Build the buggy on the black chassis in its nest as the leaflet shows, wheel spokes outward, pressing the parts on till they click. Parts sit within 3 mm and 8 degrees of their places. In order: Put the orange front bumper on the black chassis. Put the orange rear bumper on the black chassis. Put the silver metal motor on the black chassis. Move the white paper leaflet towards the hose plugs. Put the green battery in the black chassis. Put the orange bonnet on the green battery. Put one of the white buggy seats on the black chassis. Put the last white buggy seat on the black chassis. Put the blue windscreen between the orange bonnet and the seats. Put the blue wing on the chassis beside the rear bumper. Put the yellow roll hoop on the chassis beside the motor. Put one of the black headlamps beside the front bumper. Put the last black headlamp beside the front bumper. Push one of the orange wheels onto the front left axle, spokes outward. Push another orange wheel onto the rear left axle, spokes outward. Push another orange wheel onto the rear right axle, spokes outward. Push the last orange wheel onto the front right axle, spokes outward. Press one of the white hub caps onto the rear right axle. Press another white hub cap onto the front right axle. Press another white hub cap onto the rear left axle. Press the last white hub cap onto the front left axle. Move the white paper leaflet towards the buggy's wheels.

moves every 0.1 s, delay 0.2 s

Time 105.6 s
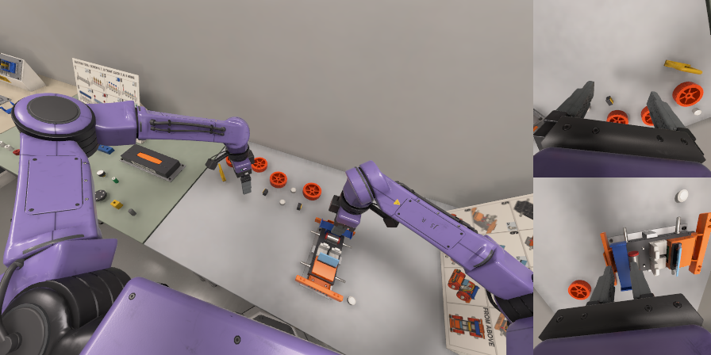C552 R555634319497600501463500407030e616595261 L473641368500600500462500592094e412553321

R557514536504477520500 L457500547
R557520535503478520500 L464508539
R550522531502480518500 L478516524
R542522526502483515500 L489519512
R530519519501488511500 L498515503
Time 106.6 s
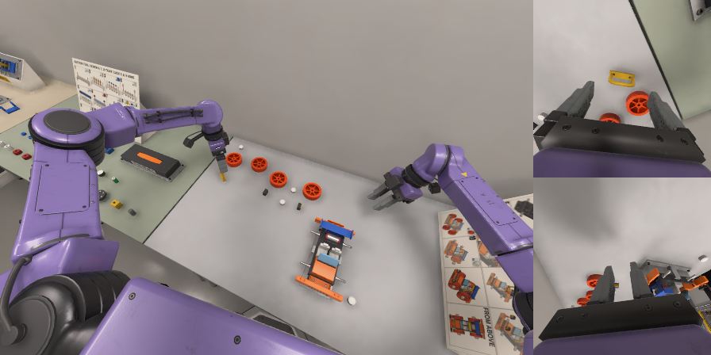C552 R588643339458590496509500400030e618595258 L455646388499600500462500592094e412560323

hold
L500506500500500499479
L500514499
L500524499
L500530499e504516504
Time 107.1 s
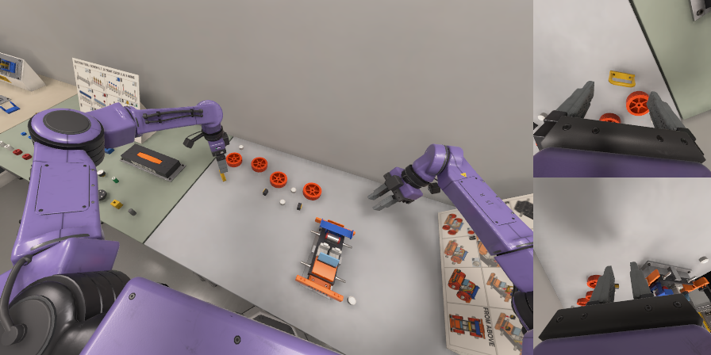C552 R588643339458591496509500400030e618595258 L455647388500600500462500592073e412561323

L500532500
L499531500
L500525499
L499519499
L500510499
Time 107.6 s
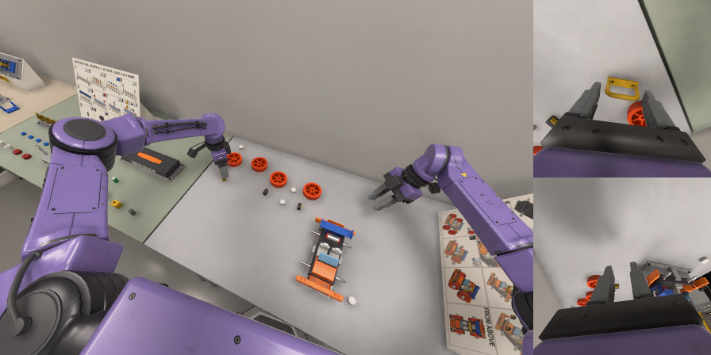C552 R588643339458591496508500400030e618595258 L455660388500600499462501592073e414567325

L500504500501500500460
L500500500501500500460
L500500500500500500460
L500500500500500500490
L500500500500500500490
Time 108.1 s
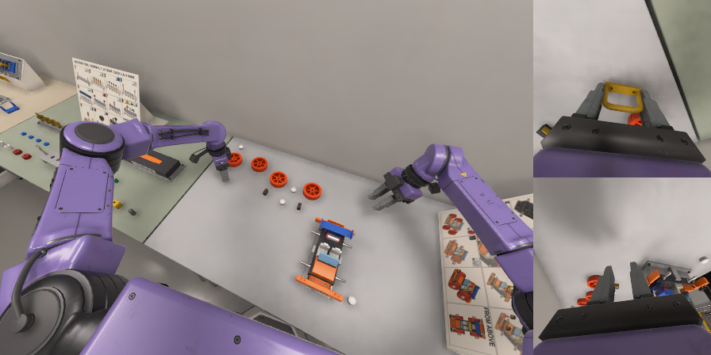C552 R588643339458591496509500400030e618595258 L455663388500600500462500592060e415568325

L500500500500500500490
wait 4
L500487500
L504475497500499500500
L518464485500496500500e492480495
L535464469500492500500
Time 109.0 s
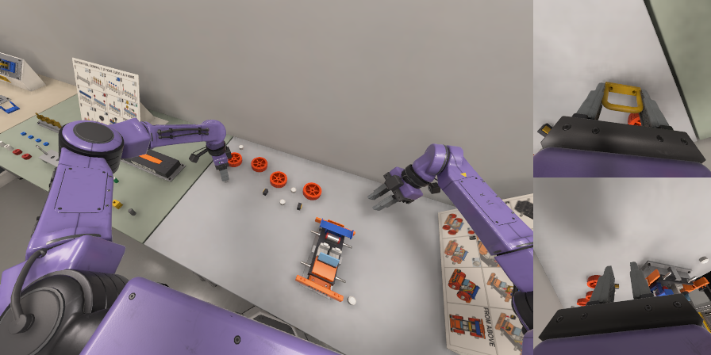C552 R588643339458591496509500400030e618595258 L455660387500600500461500592059e414566324

L549466457500489500500
L556470451499487500500
L559474449499486500500e517473501
Re498503500 L560476448499486500500e523475502
L560478448499486500500e528477503
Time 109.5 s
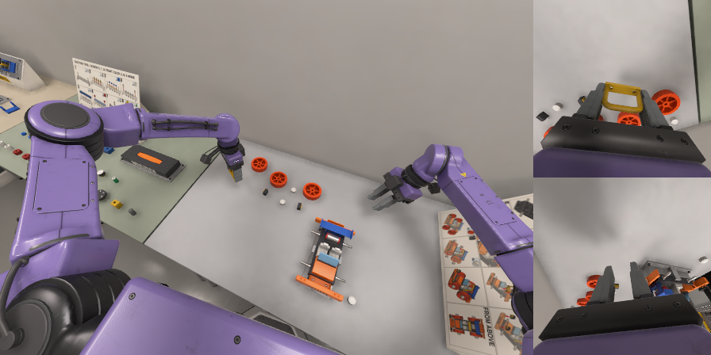C552 R588643339458591496509500400030e618595258 L475645370500600501447499585059e415554323

L560479447499486500500e535475502
L560481446499486500500e540475501
L561481446499487500500e545475499
L562482446499486500500e549476497
L562484447499486499500e553478493
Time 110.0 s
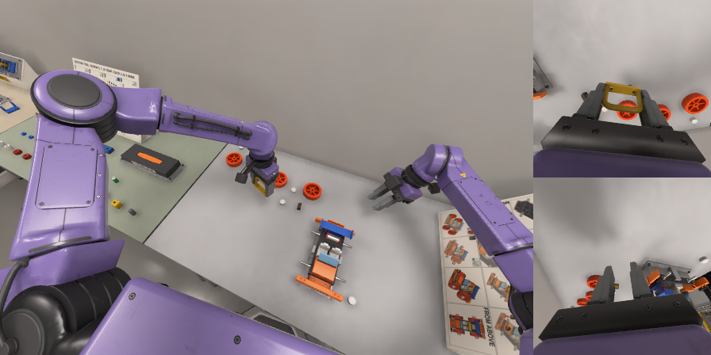C552 R588643339458591496509500400030e617596258 L502636347500600500430499571059e431543324

L561486447500486499500e555481490
L561487447500486499500e557484486
L561489446500486500500e559488483
L561493447499486499500e559492480
L555501452499488499500e555498480
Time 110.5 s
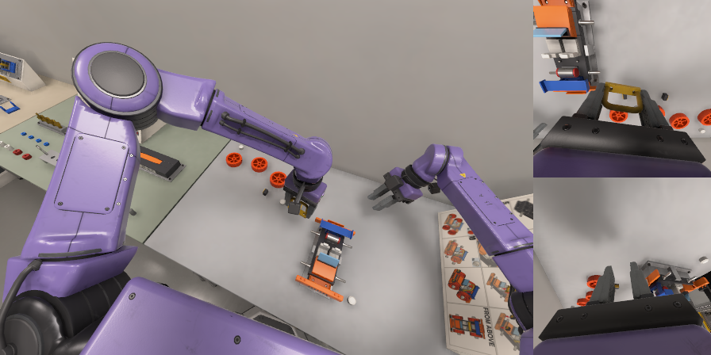C552 R588643339458591496509500400030e617596258 L529629323499600500416499554059e456534319

L547509460500490499500e548504482
L530517474500493499500
L514521488
L503517497
hold
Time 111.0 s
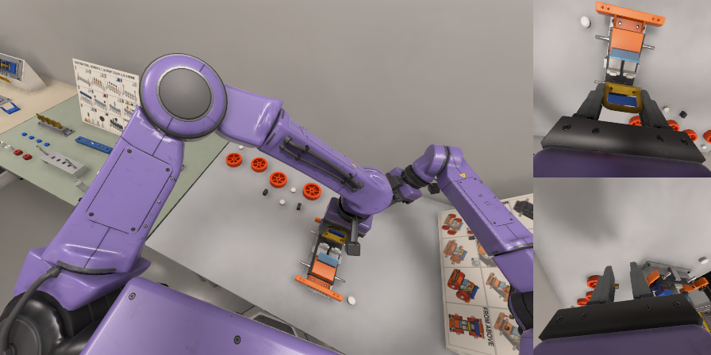C552 R587644339458591496509500400030e617596258 L547634307499600500409500541059e475536312

hold
hold
hold
L501509501
L501519502
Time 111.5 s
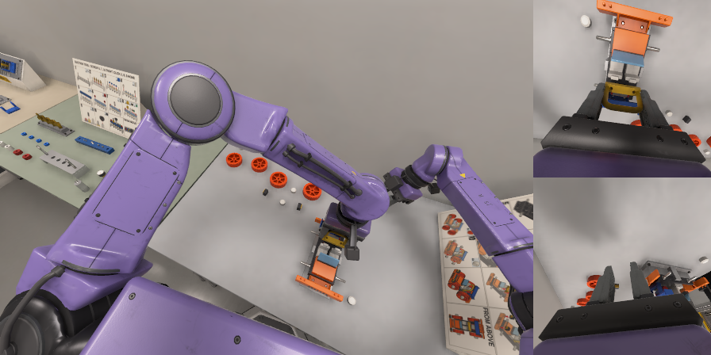C552 R588643339458591496509500400030e617596258 L547636307500600500409500541059e476537312

L500527501
L500526501e508515503
L500520499
L500512500
L500508500
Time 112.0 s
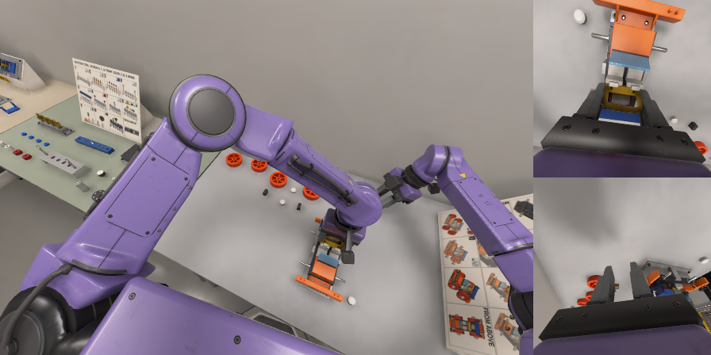C552 R588643339458591496509500400030e617596258 L547646307500600500409500541059e479542313

L500507500
L500508500
L500509500
L500511500
L500513500
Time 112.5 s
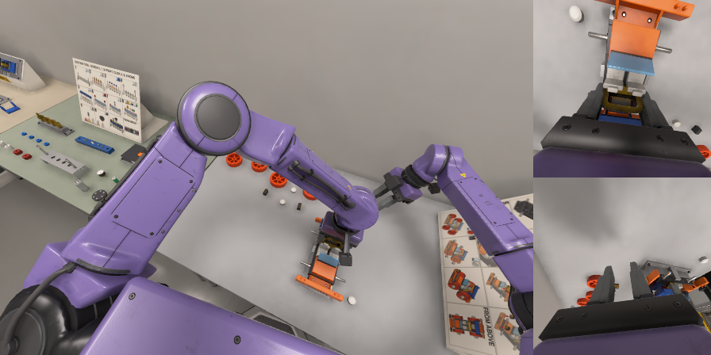C552 R588643340458591496509500400030e618596258 L548648308500600500409500542059e481543313

L500513500
L500512500
L500508500
L500504500
L500502500
L500500500
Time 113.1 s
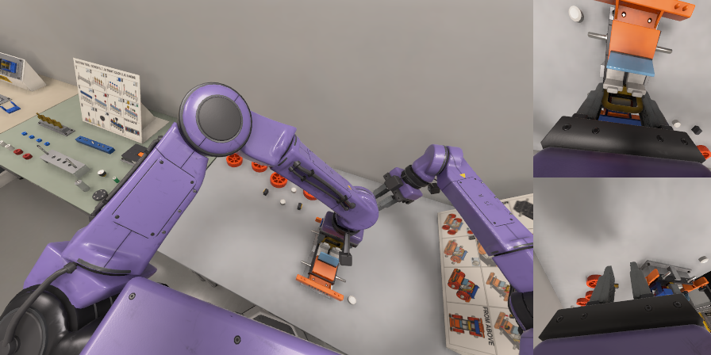C552 R588643340458591496509500400030e618597258 L548648308500600500409500542059e481543313

hold
hold
L500500500500500500510
L500500500500500500507
hold
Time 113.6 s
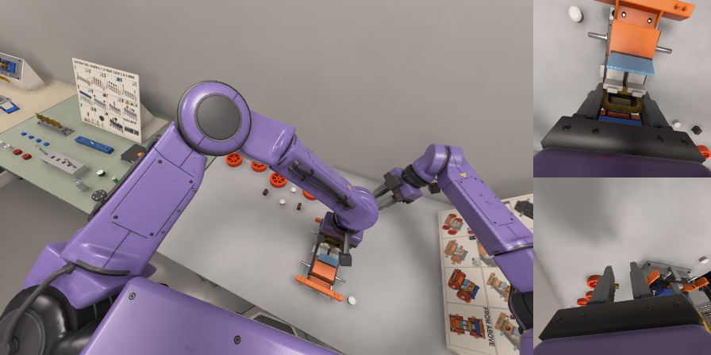C552 R588643339458591496509500400030e617596258 L547648307500600500409500542069e481542313

hold
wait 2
L500488500e495496502
L500474501
L499454502500502500500
L497443506500507500500e477476499
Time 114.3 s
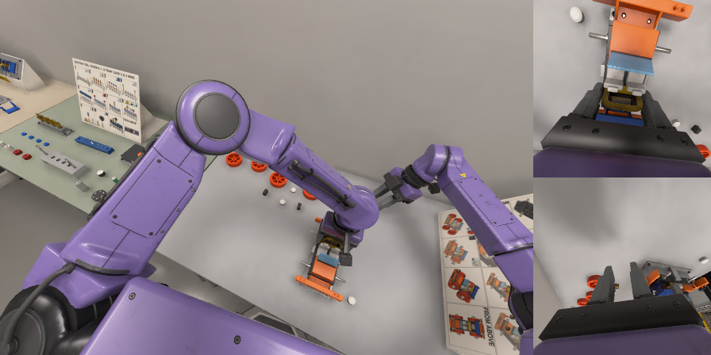C552 R588644339458591496509500400030e617596258 L547644307500600500409500541066e479541313

L491448521500522500500e469488509
L484463537499539501492e464506521
L479485550499551501500e464521528
L477501555499555501500e467532529
L477516555500556500500e471538526
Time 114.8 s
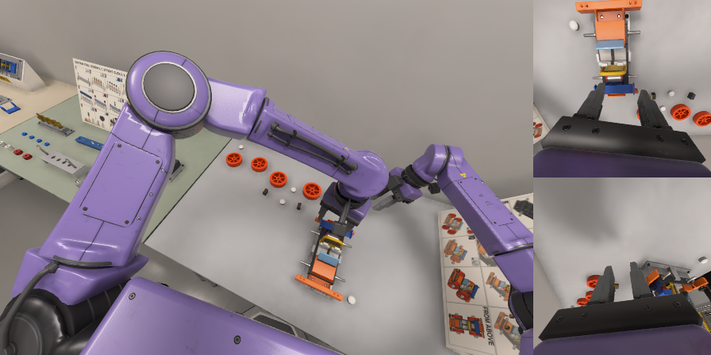C552 R588643340458591496508500400030e617596258 L543625318500600500432500574058e465538318

L477525553501556500500e474542523
L478537551501554500500e479545519
L479546548501550500500e483547515
L484553538500539500500e493545510
L489552526500527500500e498540506
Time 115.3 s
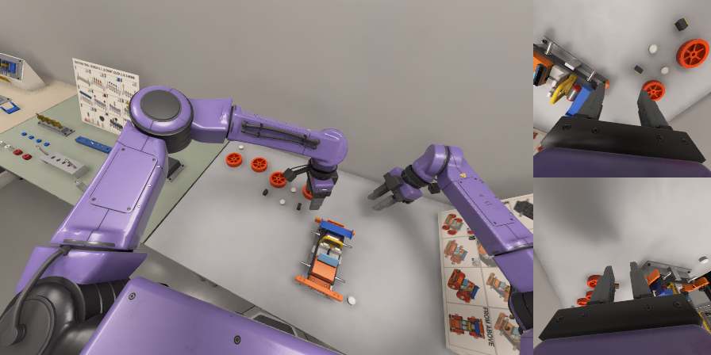C552 R588643339458591496508500400030e617596258 L533637342500600499511501599058e454557328

L495544513501514500500e503531503
L498533504
L500519500
hold
hold
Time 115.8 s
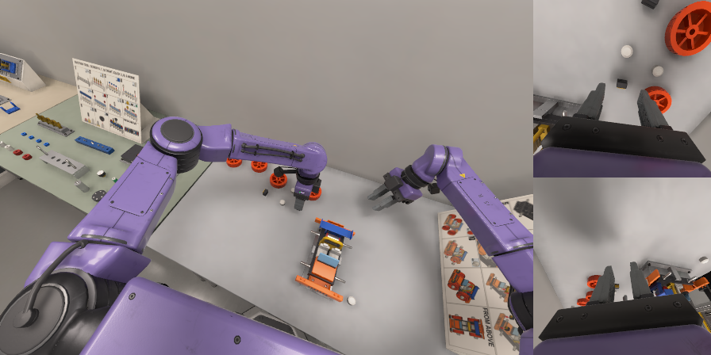C552 R588644339458591496509500400030e617597258 L530655349500600500535501594058e454570330

hold
L500506500500500500478
L500512499
L500520499
L500522500
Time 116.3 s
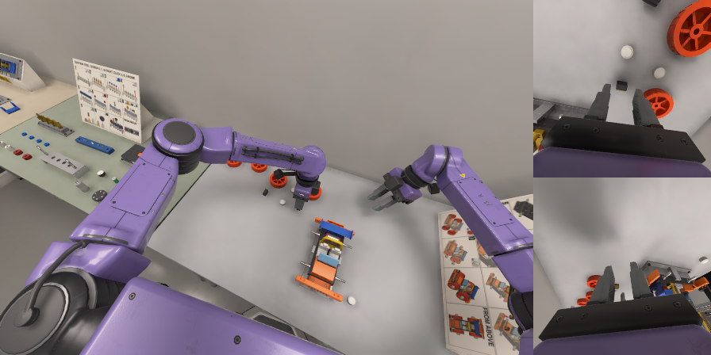C552 R588644339458591496509500400030e617597258 L530658349500600500535500594036e455571330

L500521500
L500516500
L500509500
L499504500500500500464
hold
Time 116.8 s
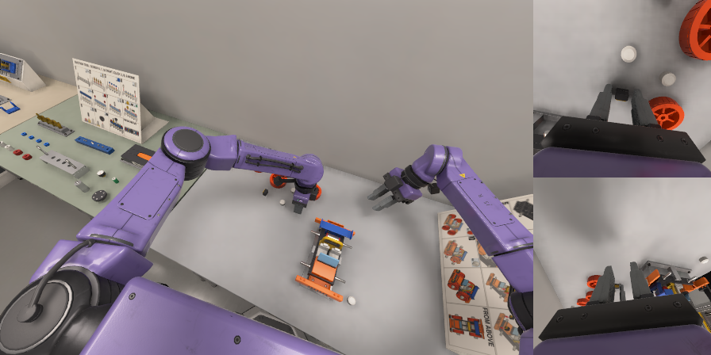C552 R588644339458591496509500400030e617597258 L530666349500600500535500594036e457575329

hold
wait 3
L500487500e495496501
L501472498500501500500
L502451491500506500500
L504439480500512500500e488464500
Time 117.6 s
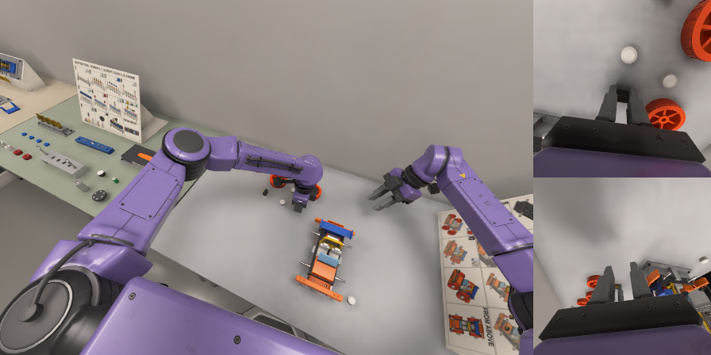C552 R588644339458591496509500400030e617597258 L530664349500600500535500594021e455573329

L507435464500522500500e491465499
L510439450500531501500e495469497
L512448438499539501500e501475496
L513457430499544501500e508480495
L515466425499547501500e516485494
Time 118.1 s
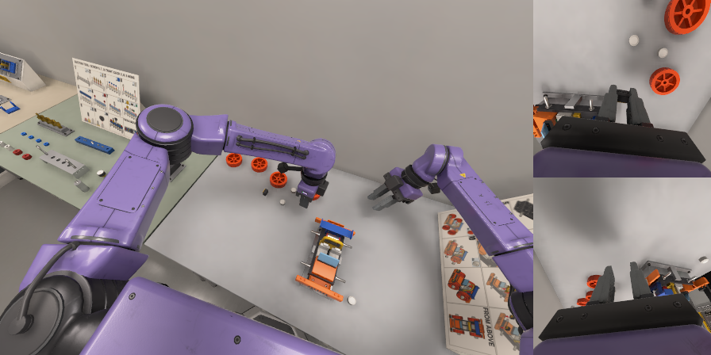C552 R588643339458591496509500400030e617596258 L533638335500600501560499580021e452559329

L516475421500549501500e522491494
L516485419500551501500e530499493
L516495418499552501500e536507492
L516510420499550500500e541516490
L515524427499546500500e543524488
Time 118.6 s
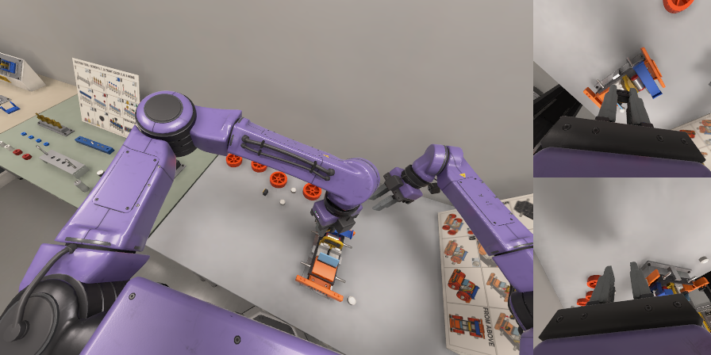C552 R588643339458591496509500400030e617596258 L540625298499600501600500509021e463555326

L511539443499535500500e537532489
L507547463500524499500e526535492
L503545481500512499500e515531495
L501536493e507524498
L500521499
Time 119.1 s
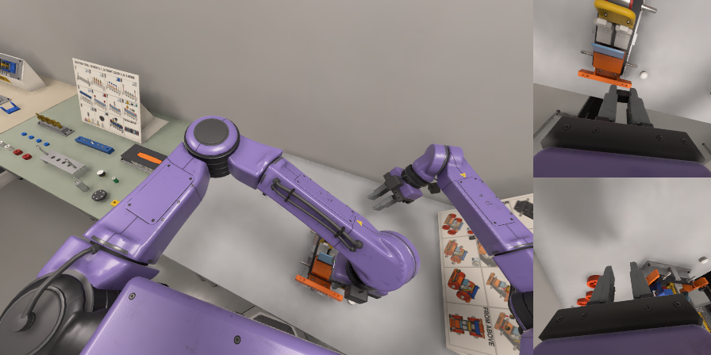C552 R588643339458591496509500400030e617596258 L544639275499600501592501461021e478568322

hold
hold
hold
L500501500
L500503501
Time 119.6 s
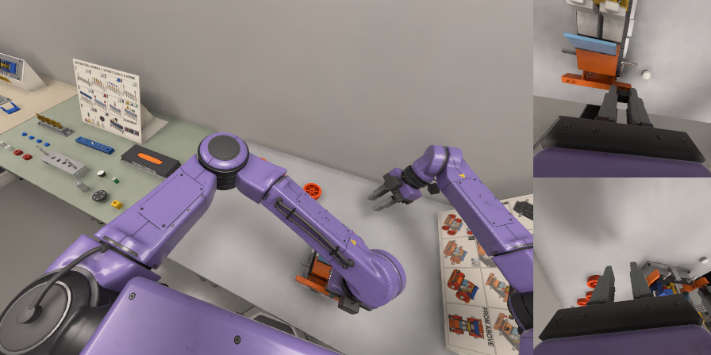C552 R588644339458591496509500400030e617597258 L545646274500600501591500459021e478572321

L500505501
L500505500
L500506500
L500507500
L500508500
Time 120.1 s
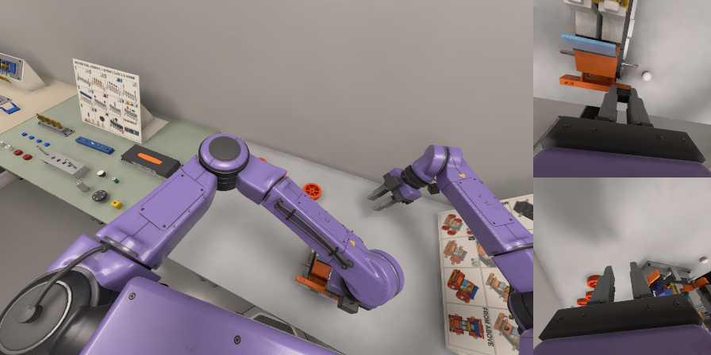C552 R588644339458591496509500400030e617597258 L545649274500600501591500459021e479573321

L500508500
L500510500
L499511500
hold
L499510501499501500500
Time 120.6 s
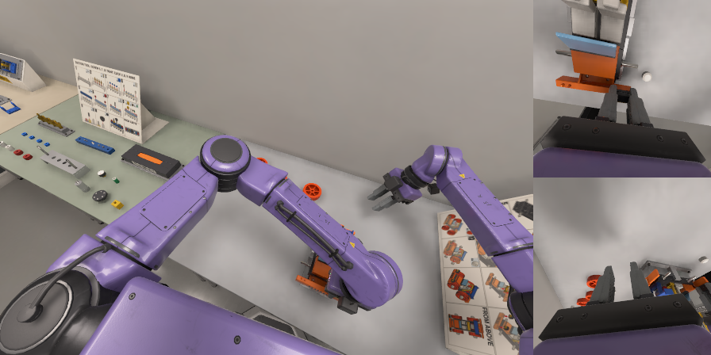C552 R588644340458591496509500400030e618597258 L546649275500600501591501459021e480573321

L499506501
L499503501
L499501501
L499499500
hold
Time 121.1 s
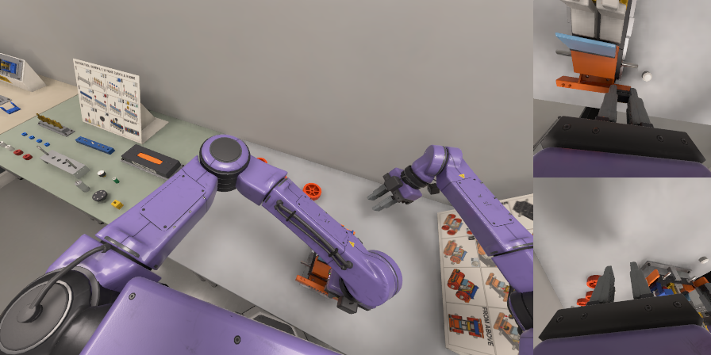C552 R588644339458591496509500400030e617597258 L545649274500600500591500459021e479573321

hold
L500500500500500500510
L500500500500500500508
hold
hold
hold
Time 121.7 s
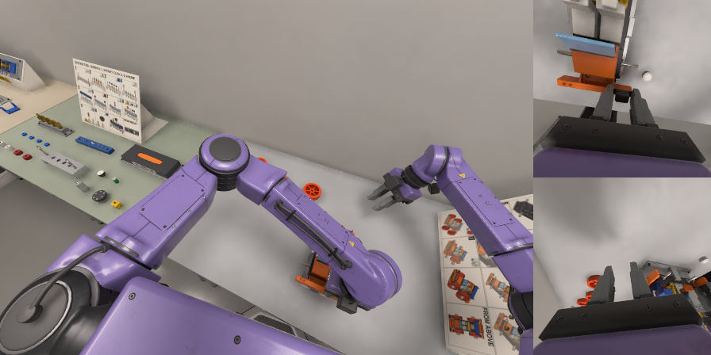C552 R588644339458591496509500400030e617597258 L545649274500600500591500458029e479573321

hold
L500487500e499496501
Re501500500 L499473502500499500500e496486502
L495455510501495500500e487473506
L489447522502490499500e478463508
L480453543505481499500e463461512
L471469560506473499529e451467514
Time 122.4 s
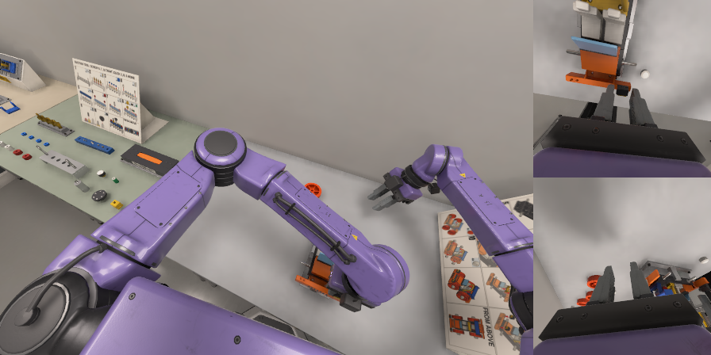C552 R588643339458591496509500400030e617596258 L543635278501600501593500463029e475564323

L464485572508467499500e446477513
L462495576508465500500e447484510
L461503578508465501500e453489506
L461507577508465502500e459491503
L461511576508465503500e466496502
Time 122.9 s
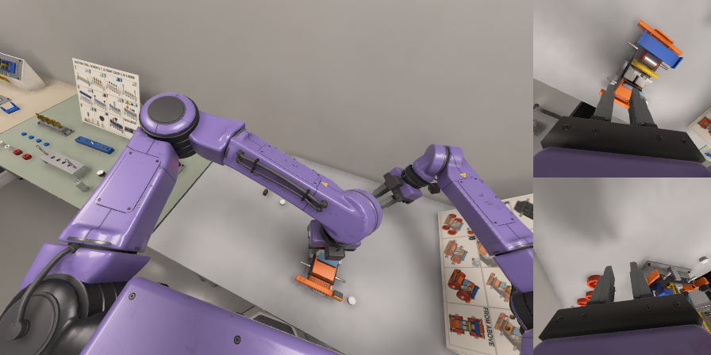C552 R588643339458591496508500400030e618596258 L531627304500599511600500504029e453554328

L460515575509465504500e474499501
L460519575508466504500e480504501
L460522574508466505500e486508502
L461526572507467505500
L462530568506468506500
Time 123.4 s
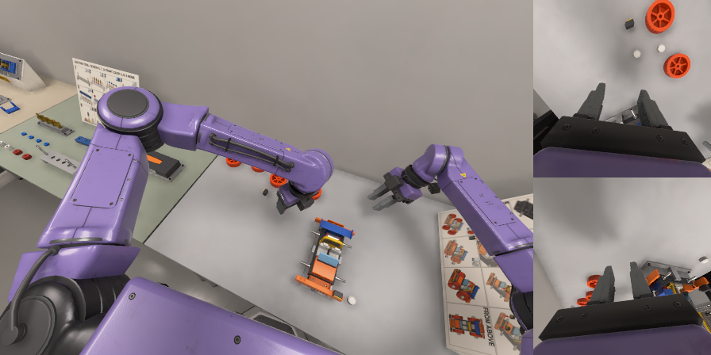C552 R588643339458591496508500400030e618596258 L512634341486597519581500559058e440554329

L467536558505473505500
L474539546504479504500e509524504
L485537527503487503500e509523503
L492531513e506520502
L497519503
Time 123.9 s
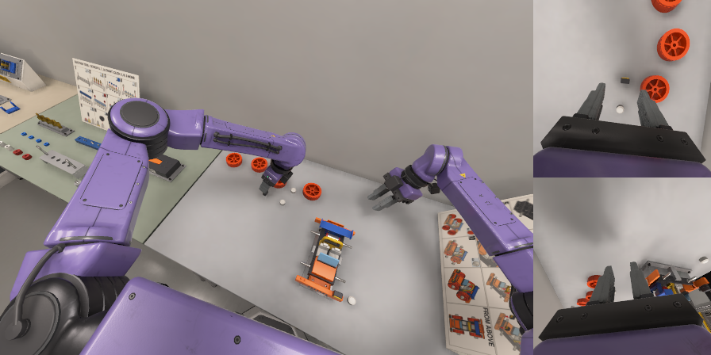C552 R588643339458591496508500400030e618596258 L500648364472595517554501584058e442563330

L499510500
hold
hold
hold
L499506500500500500478
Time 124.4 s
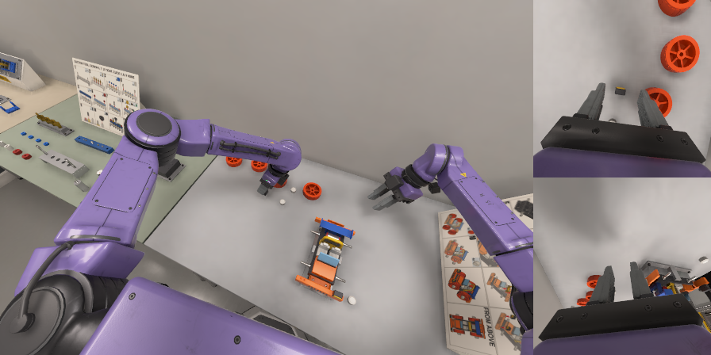C552 R588643339458591496509500400030e618596258 L498654365471594517551500586058e444565330

L499512499500499500500
L499519499
L500522500
L499521500
L499516500
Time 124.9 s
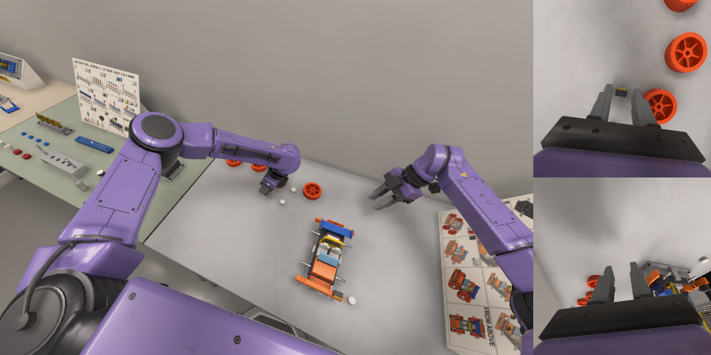C552 R588643339458591496509500400030e618596258 L498660365470594517550500586036e445568331

L500509500
L500503500500500500464
hold
L500500499
hold
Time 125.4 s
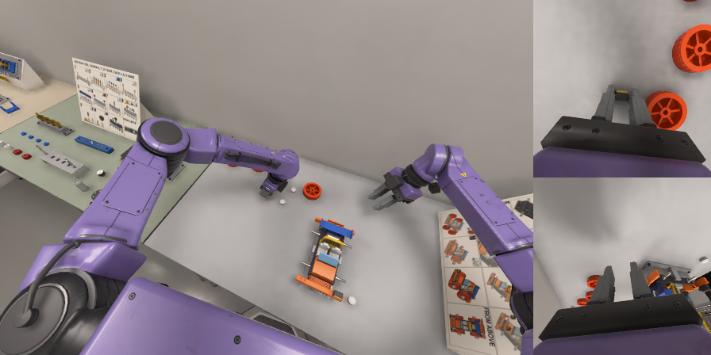C552 R588643339458591496509500400030e618596258 L498664365470594517550500586021e446571331

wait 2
L500487500e494496500
L501475495500497500500
L507466475500485500500
L513466451500471500500
L519469432500461500500e518468495
